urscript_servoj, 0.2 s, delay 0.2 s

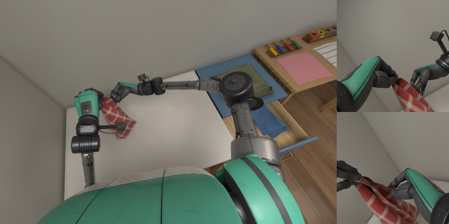R joints 92 27 -113 78 30 25 134, 535 104 1143, -34 89 -30, 92 38 10, 0, tips 15 43 125, 22 51 126, 8 51 126, -13 47 122, -28 49 109. L joints 16 13 -19 140 -10 -69 21, 489 118 1241, 73 -6 -68, -67 6 -74, 0, tips 13 -41 125, 21 -48 125, 2 -49 126, -13 -46 122, -28 -49 109. Torso joints 382. Base. Camera 45 -62 1714, 51 -8 -86, -30 -95 -9
servoj([1.6058, 0.4659, -1.9785, 1.3606, 0.5219, 0.4398, 2.3378]) # right
rq_move(255) # right
set_thumb([0.015, 0.043, 0.125]) # right
set_index([0.022, 0.051, 0.126]) # right
set_middle([0.008, 0.051, 0.126]) # right
set_ring([-0.013, 0.047, 0.122]) # right
set_little([-0.028, 0.049, 0.109]) # right
servoj([0.2853, 0.2235, -0.3359, 2.4412, -0.1659, -1.2125, 0.3658]) # left
rq_move(255) # left
set_thumb([0.013, -0.041, 0.125]) # left
set_index([0.021, -0.048, 0.125]) # left
set_middle([0.002, -0.049, 0.126]) # left
set_ring([-0.013, -0.046, 0.122]) # left
set_little([-0.028, -0.049, 0.109]) # left
set_torso([0.382])
set_base([0.000, 0.000, 0.0000])

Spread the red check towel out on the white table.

servoj([1.6738, 0.5889, -2.0203, 1.4587, 0.4977, 0.4776, 2.3689]) # right
rq_move(254) # right
set_thumb([0.021, 0.084, 0.099]) # right
set_index([0.018, 0.025, 0.112]) # right
set_middle([0.005, 0.038, 0.118]) # right
servoj([0.2849, 0.2241, -0.3352, 2.4412, -0.1656, -1.2113, 0.3657]) # left
set_thumb([0.021, -0.083, 0.099]) # left
set_index([0.018, -0.025, 0.112]) # left
set_middle([0.006, -0.036, 0.118]) # left
set_base([0.000, 0.000, 0.0002])
